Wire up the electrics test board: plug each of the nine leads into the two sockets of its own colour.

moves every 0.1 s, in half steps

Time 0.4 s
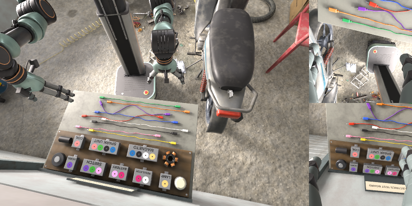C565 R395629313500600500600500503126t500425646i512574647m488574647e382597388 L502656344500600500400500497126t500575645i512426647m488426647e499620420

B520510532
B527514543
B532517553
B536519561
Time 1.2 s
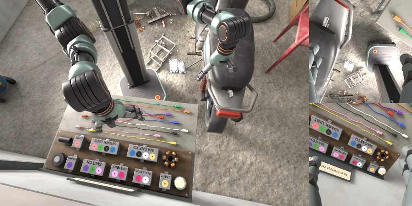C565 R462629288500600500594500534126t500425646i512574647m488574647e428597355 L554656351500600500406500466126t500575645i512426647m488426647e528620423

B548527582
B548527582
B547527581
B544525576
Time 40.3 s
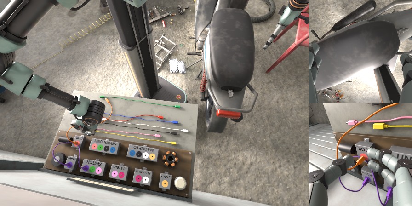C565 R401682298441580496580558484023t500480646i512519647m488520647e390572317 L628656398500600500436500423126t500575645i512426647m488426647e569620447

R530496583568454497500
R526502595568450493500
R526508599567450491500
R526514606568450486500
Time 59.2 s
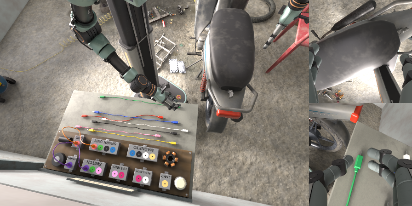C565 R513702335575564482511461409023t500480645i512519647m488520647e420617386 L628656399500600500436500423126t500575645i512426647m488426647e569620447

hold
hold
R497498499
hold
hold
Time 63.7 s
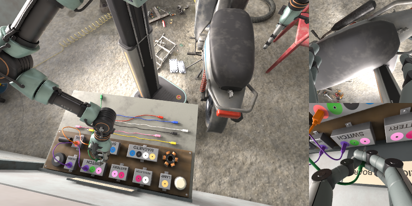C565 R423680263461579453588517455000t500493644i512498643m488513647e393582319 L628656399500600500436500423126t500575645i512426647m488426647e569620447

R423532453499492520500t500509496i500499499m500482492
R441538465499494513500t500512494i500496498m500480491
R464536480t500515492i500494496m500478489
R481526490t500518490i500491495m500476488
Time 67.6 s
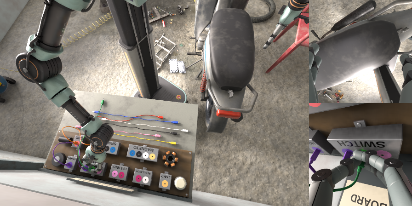C565 R412696256454576454587528460000t500493644i512496642m488512647e400600329 L628656399500600500436500423126t500575645i512426647m488426647e569620447

R497498503t500498500i500502500m500501500
R497498503t500497500i500503500m500502500
R499496503t500497499i500504499m500503499
R502492506t500492500i500513502m500507499
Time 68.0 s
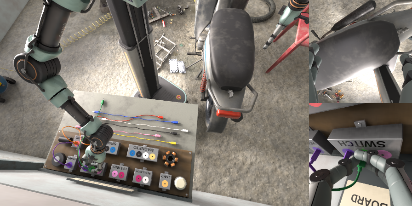C565 R412696256454577455587528460000t500490644i512499642m488515647e399599329 L628656398500600500436500423126t500575645i512426647m488426647e569620447

R508484510t500491501i500517503m500508499
R515472518t500492501i500516504m500506500
R519456527508500503500m500501500
R522440539521500509500i500506502
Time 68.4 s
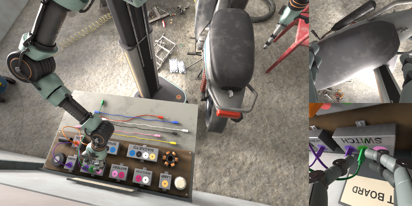C565 R414690259454577457587530460021t500481645i512516646m488522647e397595327 L628656399500600500436500423126t500575645i512426647m488426647e569620447

R519430555537500518500m500498500
R513430572554500524500
R503434585567498523500
R489444599572496519500i500501500
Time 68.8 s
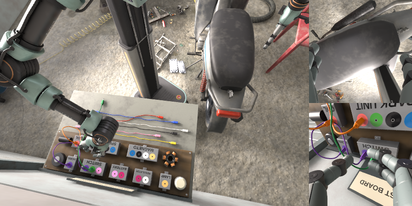C565 R417678271444580479582550472022t500480645i512519646m488520647e395583316 L628656399500600500436500423126t500575645i512426647m488426647e569620447

R479460611575496511500
R472478620577496504500
R470496626577496494500
R468512633576498481500
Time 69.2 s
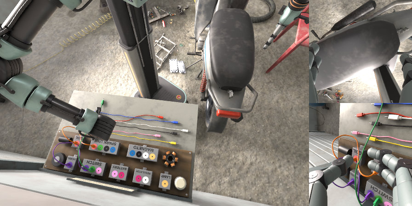C565 R413672295439577519579561507023t500480645i512519647m488520647e395573310 L628656398500600500436500423126t500575645i512426647m488426647e569620447

R472526625567500469500
R474538620561504459500
R477550612553506449500
R477560601544510442500
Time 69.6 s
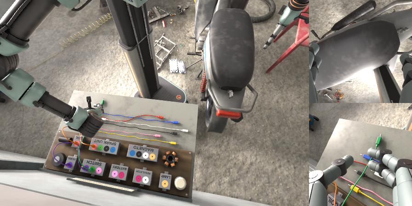C565 R408680324461571559592525530023t500480645i512519647m488520647e391574316 L628656399500600500436500423126t500575645i512426647m488426647e569620447

R480564585534512437500
R483568567526514436500
R488564547518514441500
R492556529512512453500
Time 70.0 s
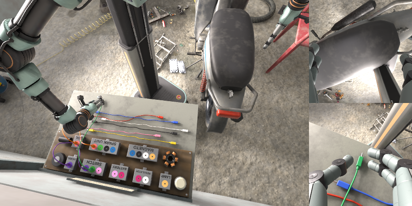C565 R405692338496567574596482522023t500480645i512519647m488520647e388587332 L627656399500600500436500423126t500575645i512426647m488426647e569620447

R493544516505508468500
R497534508501504480500
R500522504
R499508503499500498500
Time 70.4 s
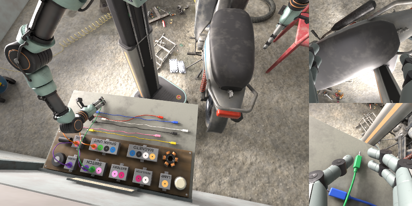C565 R405701341514563576591461516023t500480645i512519647m488520647e393596337 L628656398500600500436500423126t500575645i512426647m488426647e569620447

hold
hold
hold
R501512502500498500500t500504500i500495500m500495500
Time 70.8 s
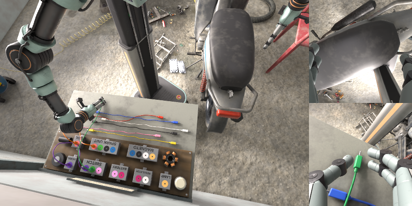C565 R405701341514563576591461516023t500480645i512519647m488520647e393596337 L628656399500600500436500423126t500575645i512426647m488426647e569620447

R501524502497496499500
R501524502497496499500t500504500i500495500m500495500
R501518502t500504500i500495500m500495500
R500510500498498501500t500504500i500495500m500495500
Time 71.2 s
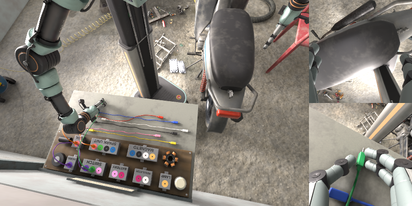C565 R405706341513564576590460518014t500484645i512515647m488515647e396601338 L628656399500600500436500423126t500575645i512426647m488426647e569620447

R499506503t500504500i500495500m500495500
Rt500503501i500495500m500495500
R501504502t500498501i500495500m500500499
Ri500495500m500500499
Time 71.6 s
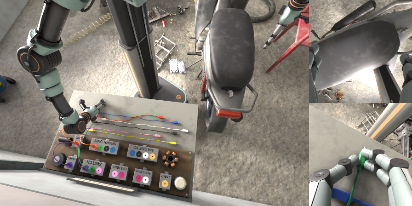C565 R405707341512564576590461519004t500490645i512508647m488513647e397601338 L628656399500600500436500423126t500575645i512426647m488426647e569620447

Rt500503499i500497499m500493498
Rt500514494i500490494m500484494
Rt500523487i500483490m500477490
Rt500525485i500483490m500475488
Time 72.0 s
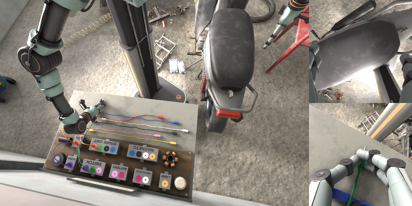C565 R405707341512564576590461519000t500493644i512500643m488512647e397602338 L628656399500600500436500423126t500575645i512426647m488426647e569620447

Rt500523486m500474487
Rt500521487i500489494
hold
R503498501
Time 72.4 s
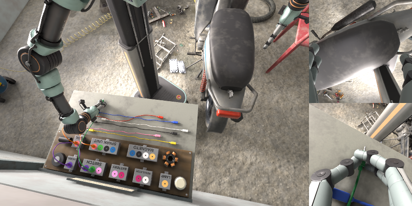C565 R405707341512564576590461519000t500494643i512498642m488512647e397602339 L628656399500600500436500423126t500575645i512426647m488426647e569620447

R503484501499500503500
R500466500498496507500t500519490i500491495m500475488
R499450498495490521500t500513494i500495498m500479491
R503440497492482535500t500508497i500499500m500484493
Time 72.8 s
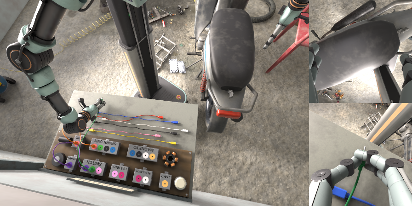C565 R405701340505566575592468523000t500493643i512499642m488512647e392595337 L628656398500600500436500423126t500575645i512426647m488426647e569620447

R507430491486480546500
R511420483480480553500t500513493i500495497m500481491
R514416464471484557500t500517491i500493496m500479490
R518420448462490556500t500519489i500491494m500477488
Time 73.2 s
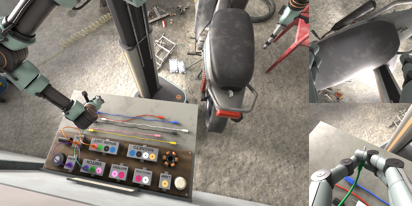C565 R406685336469571563592507538000t500493644i512499643m488512647e388578325 L628656399500600500436500423126t500575645i512426647m488426647e569620447

R521434427453498551500t500521488i500489494m500474487
R524450409447504545500t500522487i500489493m500473486
R526468397437508537500i500489494
R528484395431512527500
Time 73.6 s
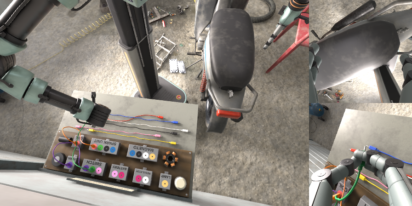C565 R410675319446575539584545529000t500493643i512498642m488512647e392571313 L628656398500600500436500423126t500575645i512426647m488426647e569620447

R528496401429514515500
R528502407425514506500
R527510416426512497500
R526518423427510490500
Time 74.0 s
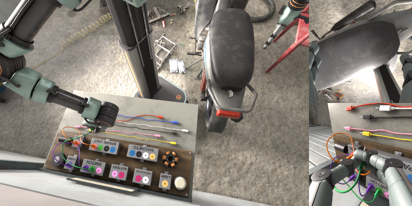C565 R416675295441581499580558488000t500493643i512498642m488512647e393578316 L628656399500600500436500423126t500575645i512426647m488426647e569620447

R518530437429508483500
R507542452434504479500
R497544471444500479500
R492542484454498481500
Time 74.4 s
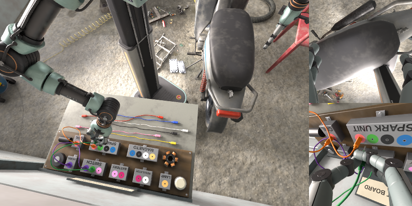C565 R419683283451579463586535462000t500494643i512498642m488512647e390588331 L628656399500600500436500423126t500575645i512426647m488426647e569620447

R489534494471498488500
R490528497484500493500m500472486
R496518500t500517491i500493496m500475488
Rt500511495i500497499m500480491
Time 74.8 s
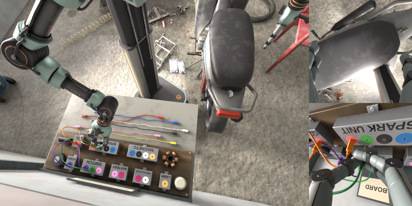C565 R418689281456576452587525458000t500493643i512498642m488512647e390594340 L628656399500600500436500423126t500575645i512426647m488426647e569620447

R499500503500498500500t500507497i500500501m500483493
hold
Ri500499499
hold
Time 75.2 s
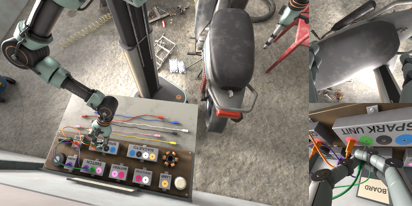C565 R418689281456576452588525459000t500492644i512499643m488512647e390594340 L628656399500600500436500423126t500575645i512426647m488426647e569620447

hold
hold
hold
hold
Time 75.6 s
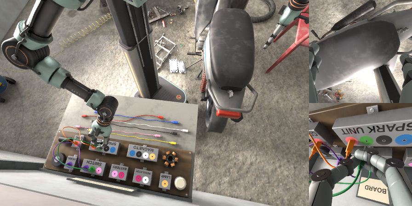C565 R418689281456576452588525459000t500492644i512499643m488512647e390594340 L628656399500600500436500423126t500575645i512426647m488426647e569620447

hold
hold
hold
R498500501
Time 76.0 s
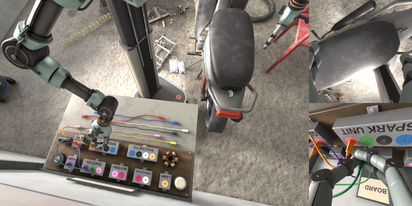C565 R418689281456576452588525459000t500492644i512499643m488512647e390594340 L628656399500600500436500423126t500575645i512426647m488426647e569620447

R501504502
R501508502
R499508503
R499510503
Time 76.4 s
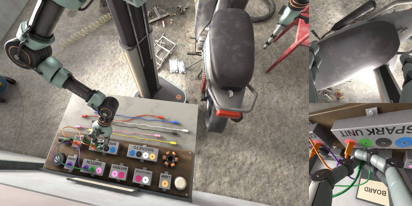C565 R418690281456576452588525459000t500492644i512499643m488512647e391596341 L628656399500600500436500423126t500575645i512426647m488426647e569620447

R499510503
R499510503502500499500
R501510502
R501510502500500500500
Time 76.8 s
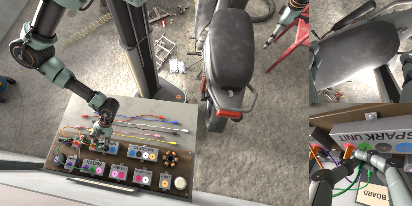C565 R418693281456576452588525459000t500492644i512499643m488512647e392598343 L628656399500600500436500423126t500575645i512426647m488426647e569620447

R499510503
R496510501
R494512502t500510496i500498499
R494512502t500513494i500496498m500481491
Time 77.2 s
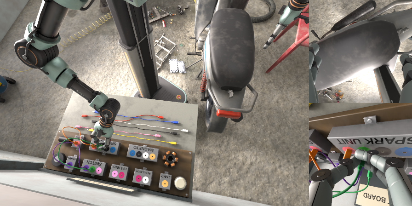C565 R418695281456576452588525459000t500492644i512499643m488512647e394600345 L628656399500600500436500423126t500575645i512426647m488426647e569620447

R494514502t500516492i500493496m500479489
R494514502t500518490i500491495m500476488
Rt500520488i500490494m500475487
Rt500523487i500489494m500473486
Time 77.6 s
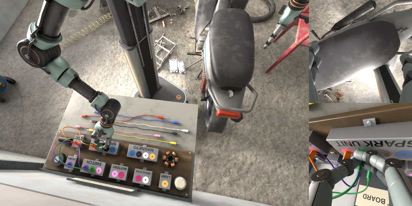C565 R418696281456575451588525459000t500493644i512497642m488511647e394601345 L628656399500600500436500423126t500575645i512426647m488426647e569620447

Rt500522487
hold
Rt500514493i500494497m500483493
R496504501t500502499i500499499m500497499
R498500501t500499500i500501500m500501500
R498498501t500498500i500503500m500502500
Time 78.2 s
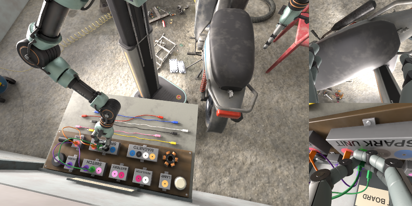C565 R418696281456576452588525459000t500491644i512498642m488513647e394601345 L628656399500600500436500423126t500575645i512426647m488426647e569620447

Rt500497500i500504500m500503500
R500494504t500494500i500510501m500506499
R506486509t500491501i500516503m500508499
R515474516t500492501i500516503m500506499
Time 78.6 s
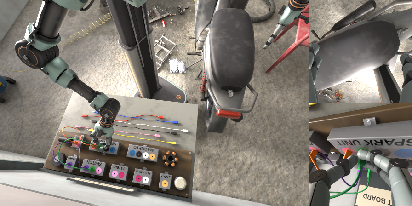C565 R418695281456576452588525459010t500485644i512506643m488518646e394600345 L628656398500600500436500423126t500575645i512426647m488426647e569620447

R528462521500504496500i500512503m500502500
R545452527505512485500t500497501i500507502
R566446530512516471500
R584452529517516457500i500502501m500499500
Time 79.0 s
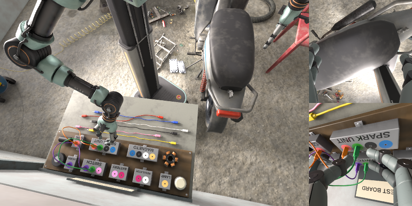C565 R428685287462582458587517454022t500480645i512518646m488520646e390593339 L628656399500600500436500423126t500575645i512426647m488426647e569620447

R594466527523510448500
R604480524527502442500
R606492519530494439500i500501500
R603502516530494439500
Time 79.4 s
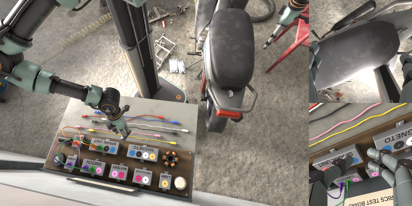C565 R450681291496597474588491453023t500480646i512519647m488520646e391574316 L628656398500600500436500423126t500575645i512426647m488426647e569620447

R600508515532496440500
R594512510531504443500
R586514505528512444500
R578524506528522444500
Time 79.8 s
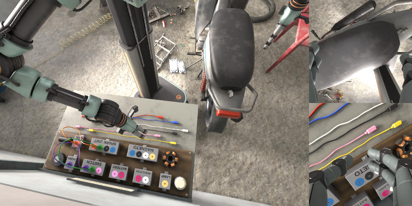C565 R470684294535594495578468446023t500480646i512520646m488520646e392578318 L628656398500600500436500423126t500575645i512426647m488426647e569620447

R569534507528530446500
R560546506526542447500
R545556506528550450500
R526552507523548459500
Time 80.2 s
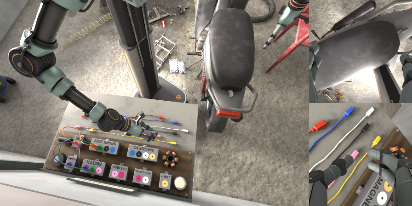C565 R482691295563577498550457424023t500480646i512520646m488520646e396600336 L627656399500600500436500423126t500575645i512426647m488426647e569620447

R513544506518542469500
R504534505512530480500
R501526502507516491500
R499516503503506497500
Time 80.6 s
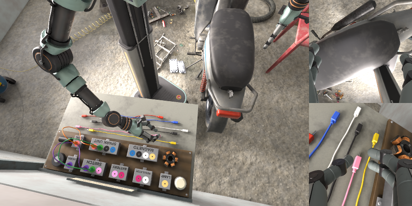C565 R486700295576564488519460410023t500480646i512520646m488520646e402609345 L628656399500600500436500423126t500575645i512426647m488426647e569620447

hold
hold
hold
R498510501500502500500t500505500i500495500m500496500
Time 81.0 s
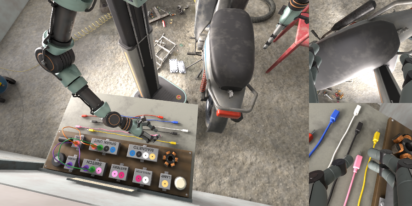C565 R486702295576564487518461410023t500480646i512520646m488520646e403610346 L628656399500600500436500423126t500575645i512426647m488426647e569620447

R499522503
R499522503500502500500t500505500m500496500
R499516503t500505500i500495500m500496500
R499510503t500505500i500495500m500496500
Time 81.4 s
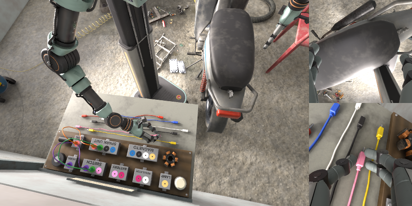C565 R486706295576564486516461409010t500487645i512514647m488515646e406612347 L628656399500600500436500423126t500575645i512426647m488426647e569620447

Rt500505500i500495500m500496500
R498502501t500504500i500495500m500496500
Rt500499500i500495500m500501500
R499502498i500495500
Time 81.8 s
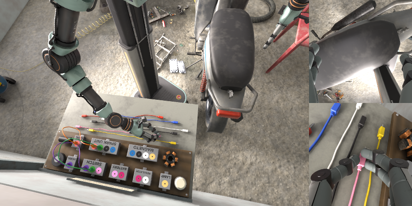C565 R486707296576564486516461409004t500490645i512508647m488514647e406613347 L628656399500600500436500423126t500575645i512426647m488426647e569620447

Rt500501500i500499500m500498500
Rt500511495i500493496m500489496
Rt500521489i500486492m500481492
R498500501t500526484i500481489m500476488
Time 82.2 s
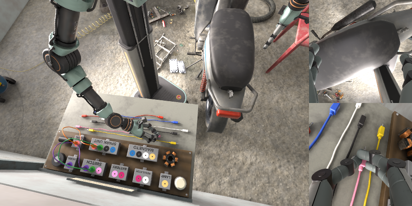C565 R486707295576564486516461409000t500494643i512501643m488514647e407613347 L628656399500600500436500423126t500575645i512426647m488426647e569620447

Rt500518490i500489494m500479491
Rt500511495i500495498m500483493
Rt500507497i500499500m500486495
hold
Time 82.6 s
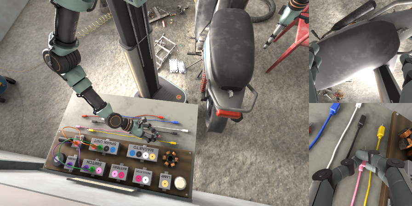C565 R486707295576564486516461409000t500494644i512501644m488514647e407613347 L628656399500600500436500423126t500575645i512426647m488426647e569620447

Ri500498499
R498490501
R497472499499498503500
R494454496495486510500
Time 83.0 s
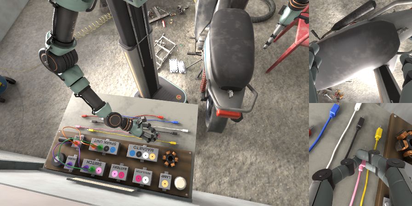C565 R485703295575565487518461410000t500494644i512501644m488514647e405611347 L628656399500600500436500423126t500575645i512426647m488426647e569620447

R490442491493472520500
R479432478489462532500
R461426461483458545500
R445430448480460553500
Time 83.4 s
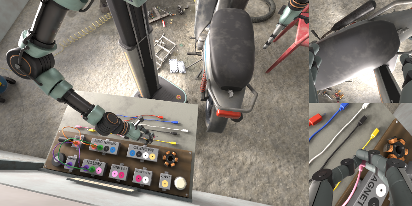C565 R479690289557582498552462424000t500494644i512501644m488514647e396596331 L628656399500600500436500423126t500575645i512426647m488426647e569620447

R432442443478468558500
R425456441478478558500t500509496i500497498
R423468440476488559500t500512494i500495497m500483493
R418474440477492561500t500511495m500484493
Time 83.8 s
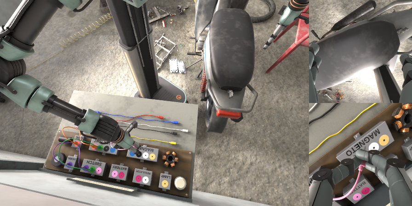C565 R462682276517598489576480438000t500494644i512501643m488514647e396575311 L628656398500600500436500423126t500575645i512426647m488426647e569620447

R413476442477496561500m500483493
R408480446478496560500t500514493i500493497m500481492
R395484446479494562500t500517491i500491495m500479490
R390494451478490560500t500519489i500489494m500477489
